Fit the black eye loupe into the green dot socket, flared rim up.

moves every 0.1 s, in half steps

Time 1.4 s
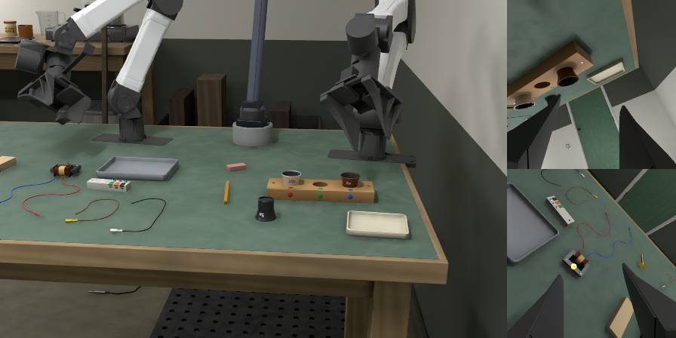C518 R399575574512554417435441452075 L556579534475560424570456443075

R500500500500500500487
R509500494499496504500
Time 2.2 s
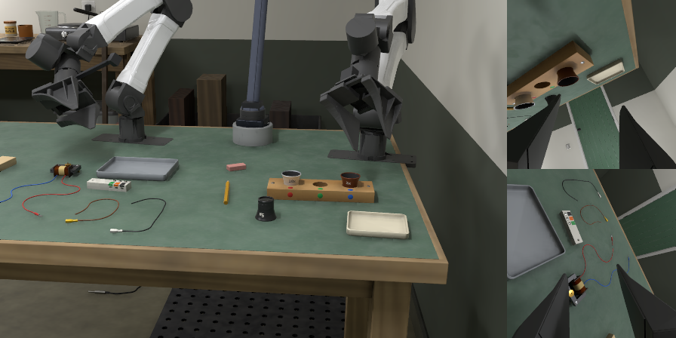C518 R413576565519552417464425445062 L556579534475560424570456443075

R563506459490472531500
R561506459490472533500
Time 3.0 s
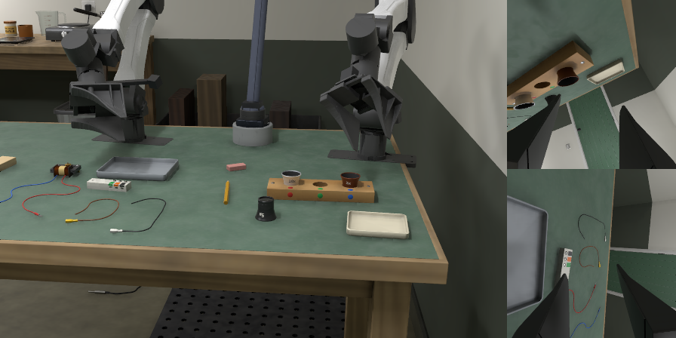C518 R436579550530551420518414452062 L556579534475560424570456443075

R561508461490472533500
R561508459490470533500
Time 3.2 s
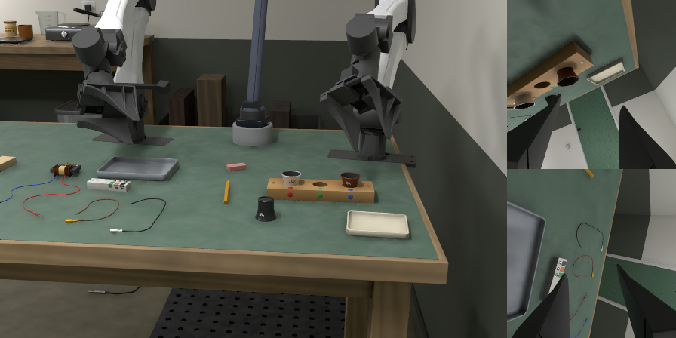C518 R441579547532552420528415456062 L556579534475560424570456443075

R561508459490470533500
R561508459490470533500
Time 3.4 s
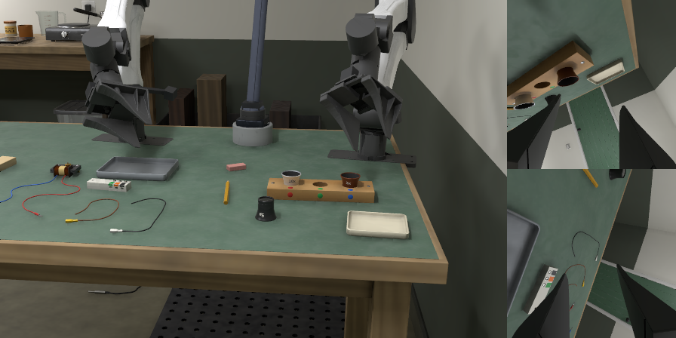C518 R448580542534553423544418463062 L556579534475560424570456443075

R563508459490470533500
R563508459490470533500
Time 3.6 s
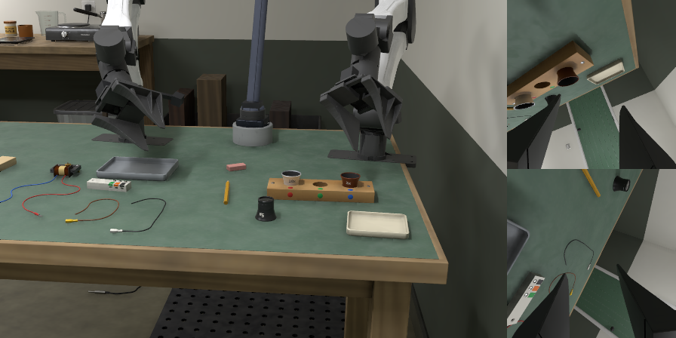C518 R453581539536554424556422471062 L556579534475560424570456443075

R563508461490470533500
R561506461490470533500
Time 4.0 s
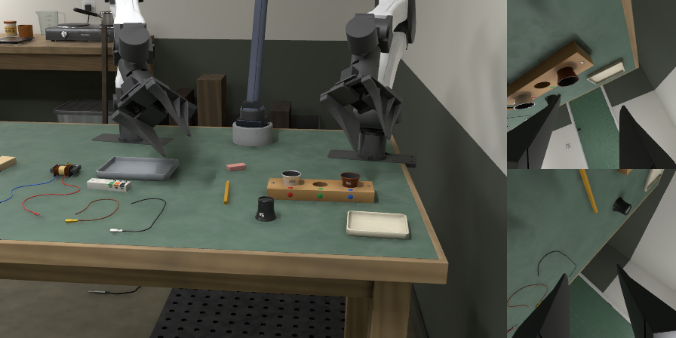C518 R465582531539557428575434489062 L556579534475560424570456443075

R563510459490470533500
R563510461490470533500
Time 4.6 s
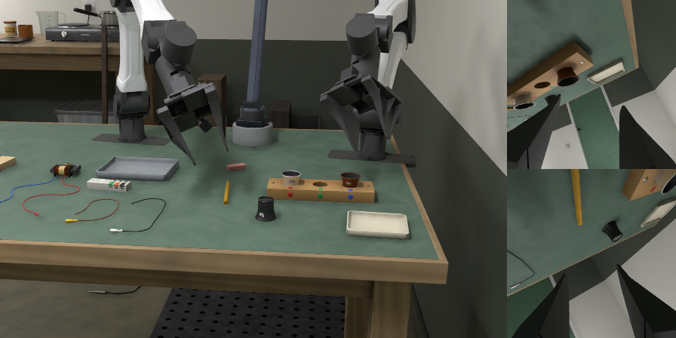C518 R482584519541563434590461518062 L556579534475560424570456443075

R560512463492470533500
R560510463490470531500
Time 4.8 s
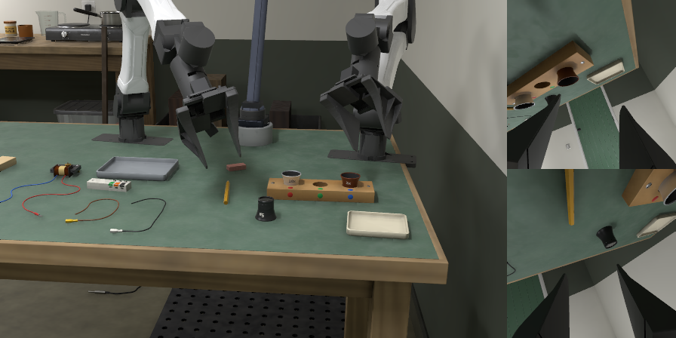C518 R488585516540566436592471528062 L556579534475560424570456443075

R560508463490470531500
R558508464490470531500
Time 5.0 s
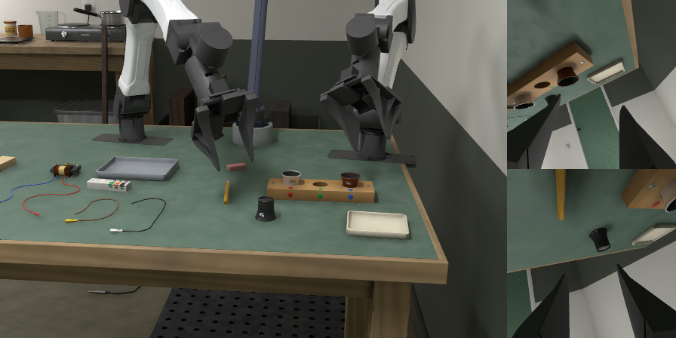C518 R494586512540567438591481538062 L556579534475560424570456443075

R551510467492472529500
R542510474493478525500
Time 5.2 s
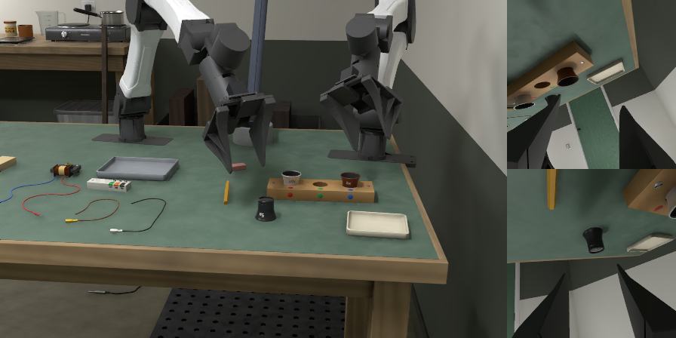C518 R497586509539569439589488544062 L556579534475560424570456443075

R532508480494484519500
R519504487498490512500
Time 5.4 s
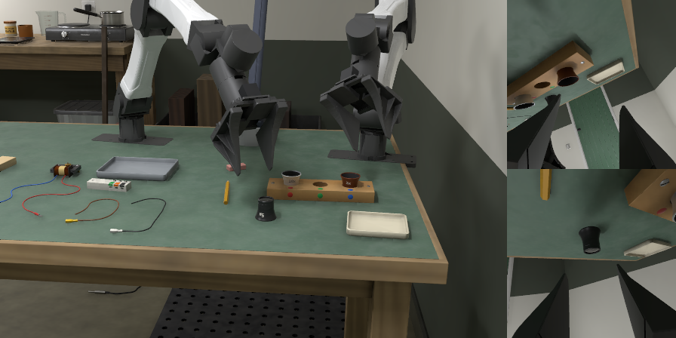C518 R501587507538570440587495550062 L556579534475560424570456443075

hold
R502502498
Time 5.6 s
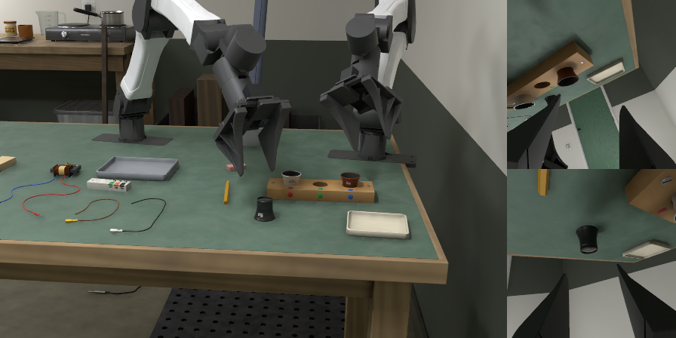C518 R502587507538571441586497551062 L556579534475560424570456443075

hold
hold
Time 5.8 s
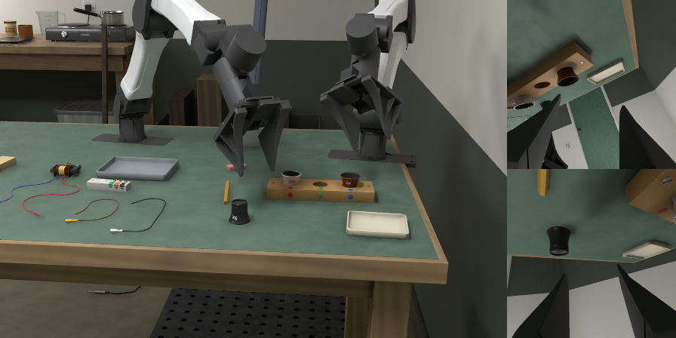C518 R502587507538571441586497551062 L556579534475560424570456443075

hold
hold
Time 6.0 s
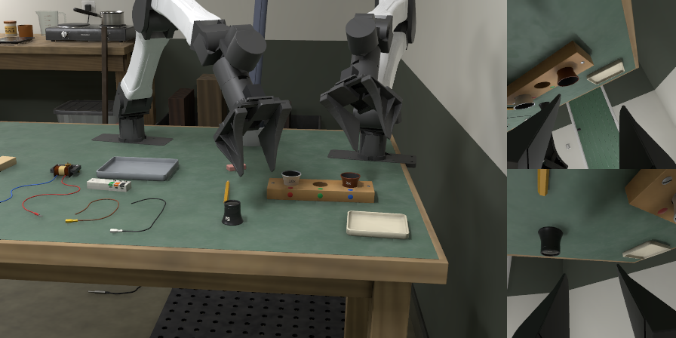C518 R502587507538571440586497551062 L556579534475560424570456443075

hold
hold
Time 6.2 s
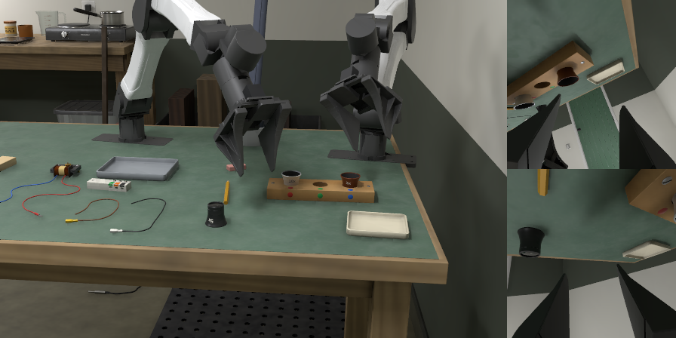C518 R502587507538571440586497551062 L556579534475560424570456443075

R480506488500504500500
R462510476500508498500
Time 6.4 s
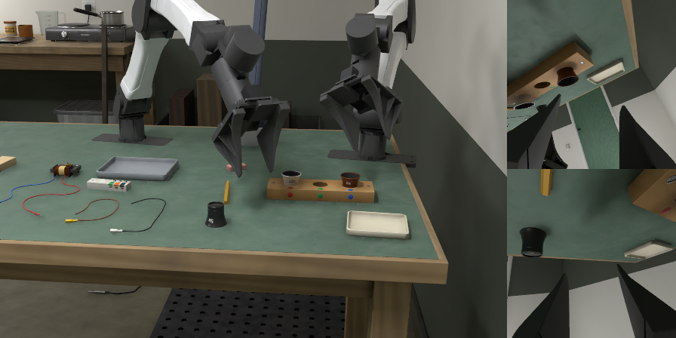C518 R500587505537571440587497550062 L556579534475560424570456443075

R455514471500510498500
R460510474500510498500
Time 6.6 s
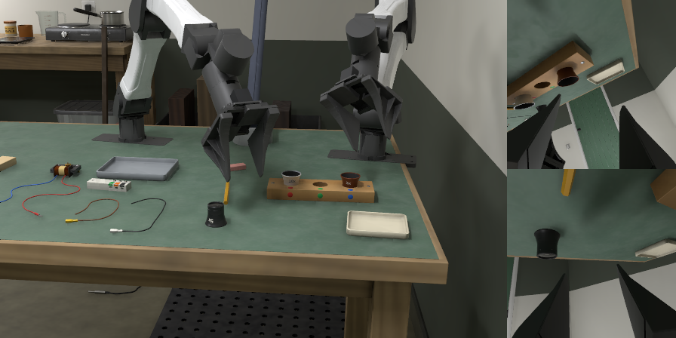C518 R496588503536571439588496548062 L556579534475560424570456443075

R473506482
R487502491500504498500
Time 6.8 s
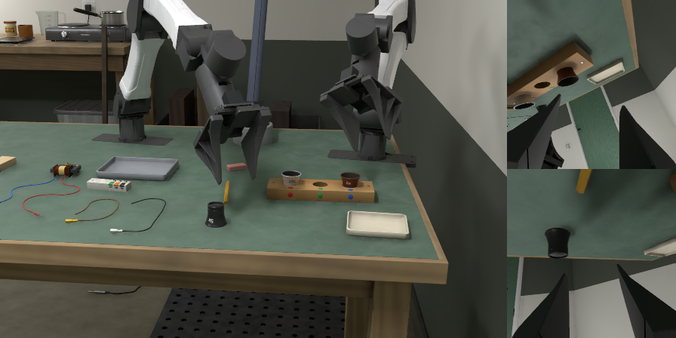C518 R493589501535570438589496545062 L556579534475560424570456443075

R496502497
hold
R498502498
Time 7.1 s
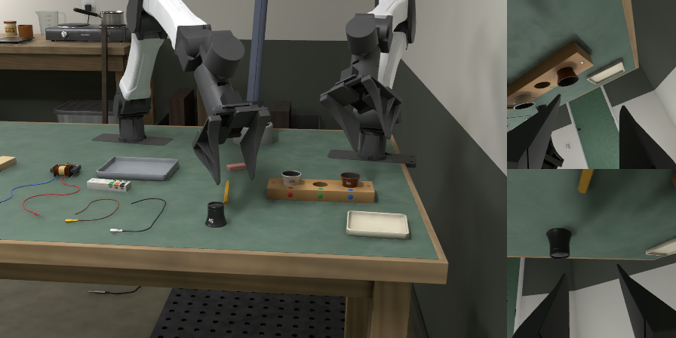C518 R492589501534570438589496545062 L556579534475560424570456443075

R479502492500504498500
R462500486500508498500
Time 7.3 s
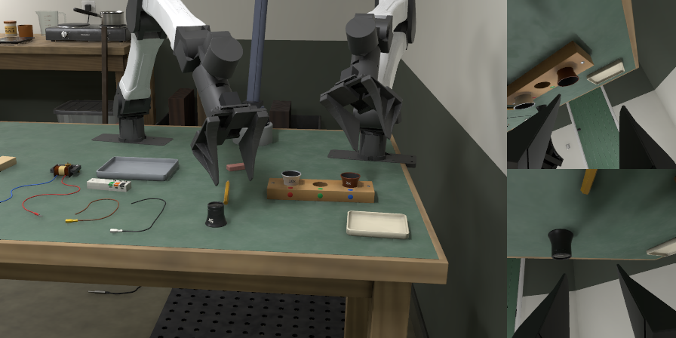C518 R490589500534570438590495543062 L556579534475560424570456443075

R450500484502510500500
R454498483500510500500
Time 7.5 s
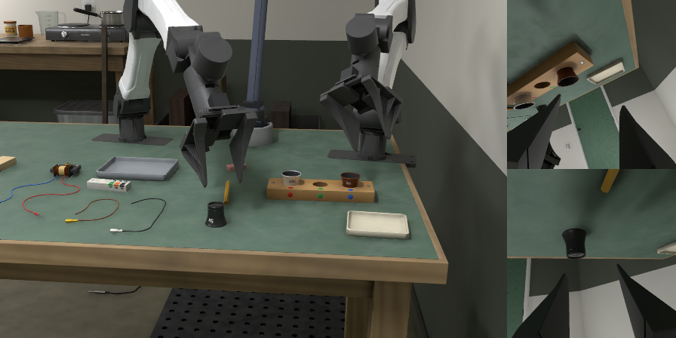C518 R487589499532571437591495541062 L556579534475560424570456443075

R469498490
hold
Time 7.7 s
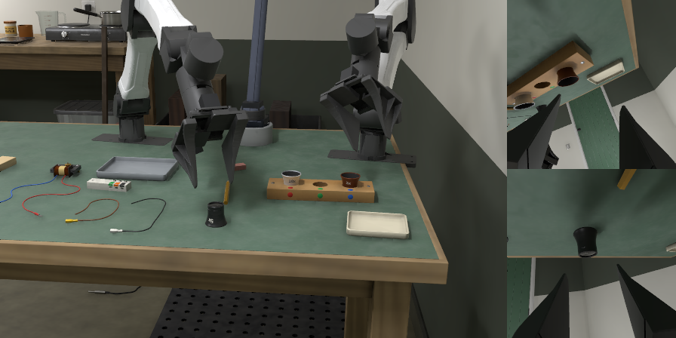C518 R483589498530571436592495538062 L556579534475560424570456443075

hold
hold
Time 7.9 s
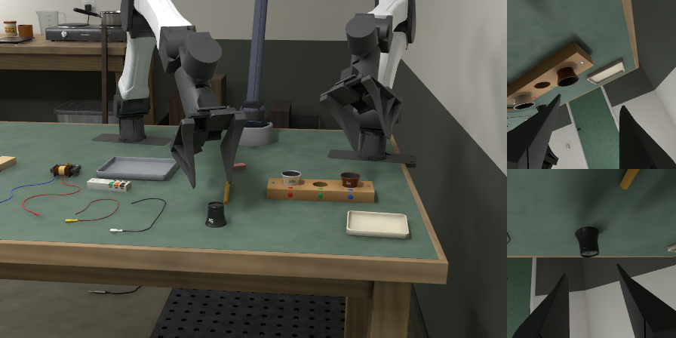C518 R483589498530571436592495538062 L556579534475560424570456443075

R506516489500500498490
R510534480
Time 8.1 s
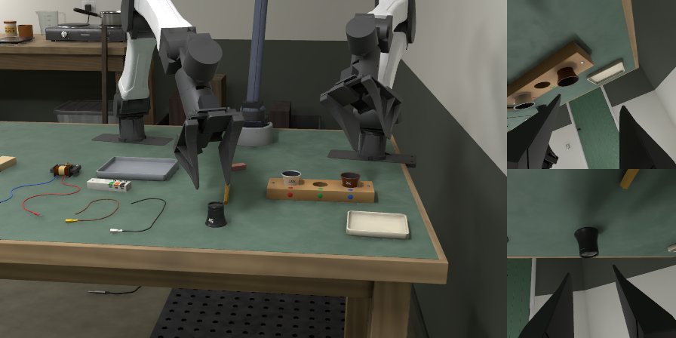C518 R483591497531571436592495538052 L556579534475560424570456443075

R515546474
R513542476
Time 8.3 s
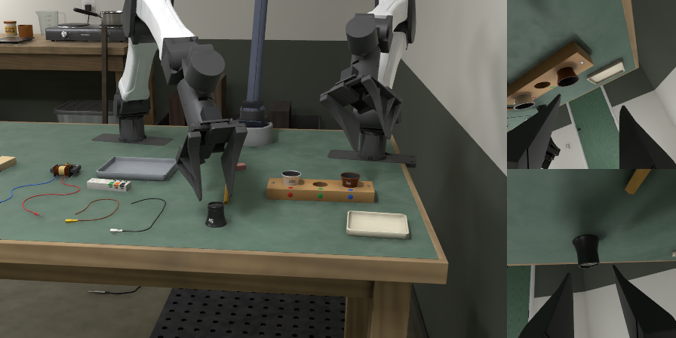C518 R484594495531571436592495538052 L556579534475560424570456443075

R508532479
R507522487
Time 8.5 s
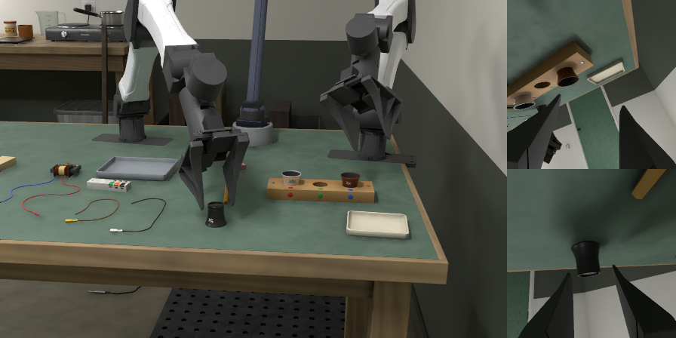C518 R485598493531571436592494538052 L556579534475560424570456443075

R505512493
hold
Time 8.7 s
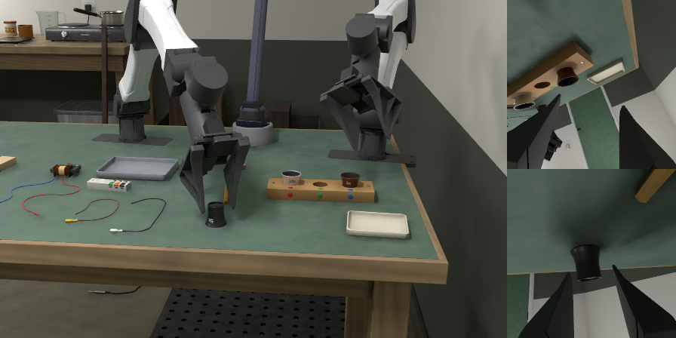C518 R485599492531571436592495538052 L556579534475560424570456443075

hold
hold
R502500498500500500471
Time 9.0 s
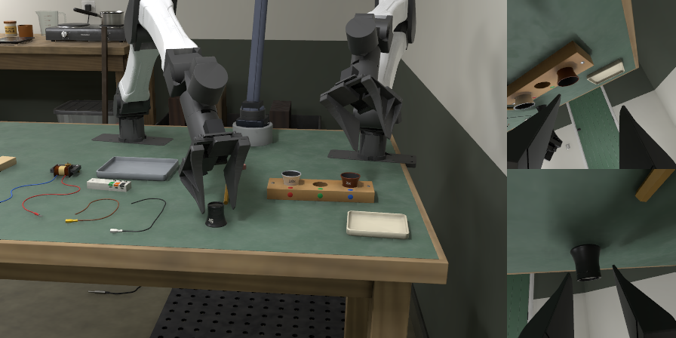C518 R485599492531571436592495538052 L556579534475560424570456443075

hold
hold
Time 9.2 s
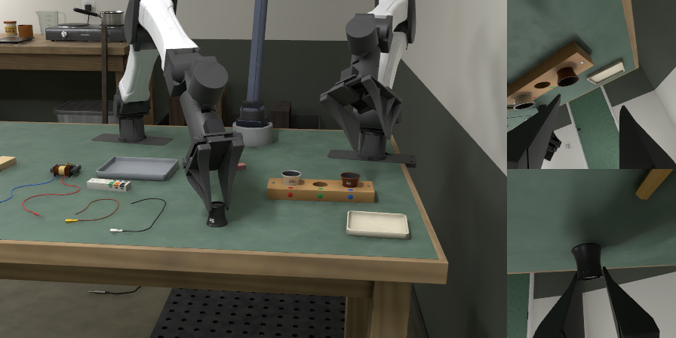C518 R485599492531571436592495538029 L556579534475560424570456443075

R500502500500500500493
hold
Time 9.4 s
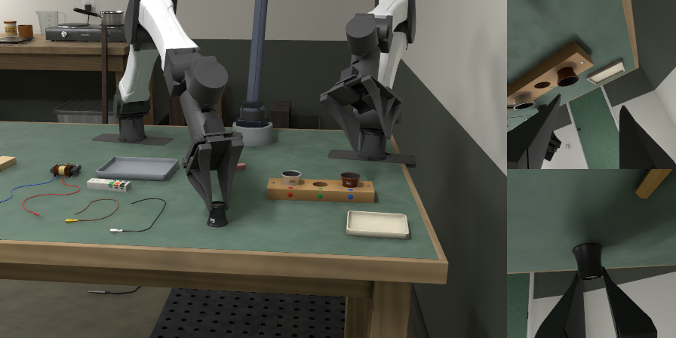C518 R485599492531571436592495538027 L556579534475560424570456443075

hold
R500486500501500494500 L496498499503500505500
R500458500503504486500 L489492496509498514500
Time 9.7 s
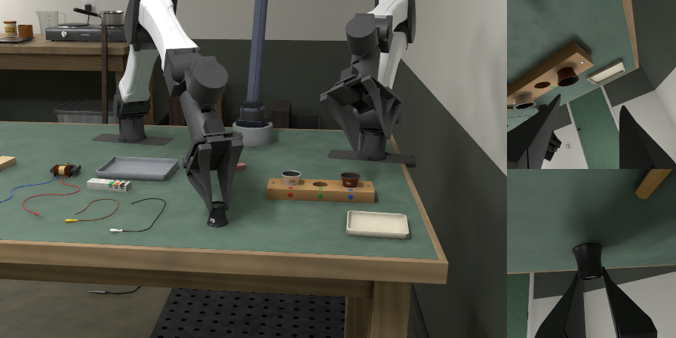C518 R485598492531570436592494538027 L555579534475560424570457443075

R505434505503506476500 L481486492515498525500
R509424508505508466500 L476482489520498532500
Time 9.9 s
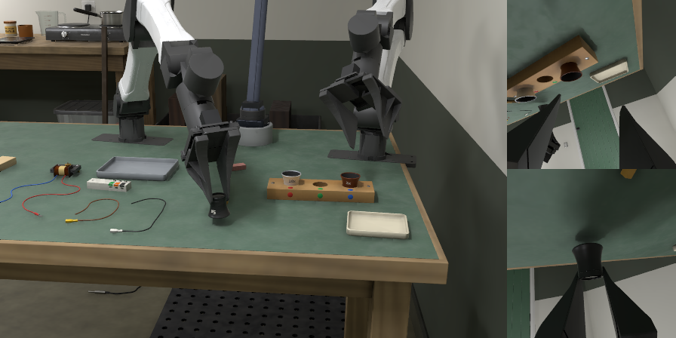C518 R486593492535569436592487536027 L554578533471562427573465442075

R511434514506510460500 L472480488521498537500
R515452519506510458500 L472478488523496537500
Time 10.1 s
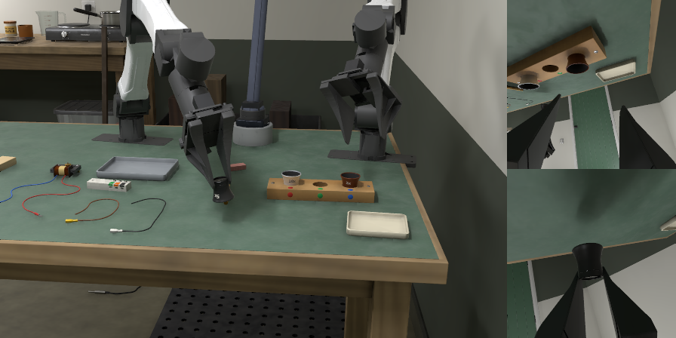C518 R487586493541565436591475533027 L551576532464563431577478440075

R516464522506510458500 L471478490523496537500
R518468522504510458500 L469478490525496540500
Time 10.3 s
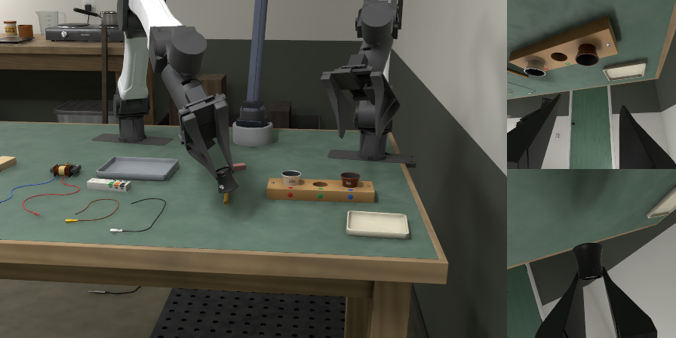C518 R488584495546562436589466531027 L549574531459563434579488440075

R518470522504512458500 L470478488525496540500
R516470522504512460500 L470478488525496540500
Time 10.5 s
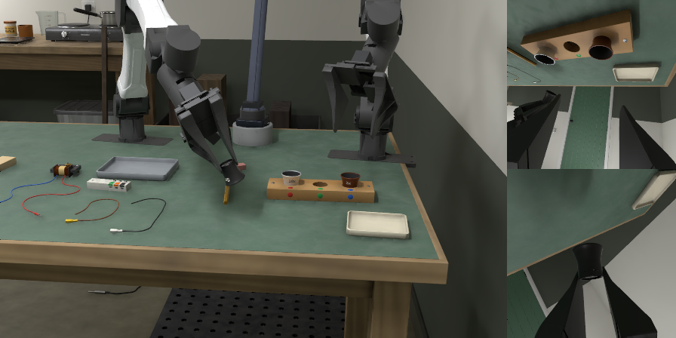C518 R490580497553554435583451526027 L546572530450563440580506440075

R516470522504510460500 L470478488523496537500
R518470522504510458500 L470476488523498537500
